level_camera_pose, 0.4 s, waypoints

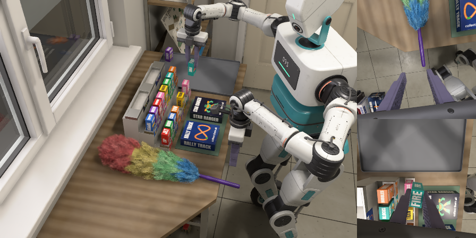R 56 1064 1545, 1 100 0, 92 -1 -39, 27. L 191 1057 960, 0 100 0, 25 0 97, 50. Base. Camera 1255, 0 67 74, 100 1 0
R514766636501600500592499461027 L548764490500600500525500597050 B500500500

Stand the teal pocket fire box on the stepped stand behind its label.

R504776623500600500597500474025
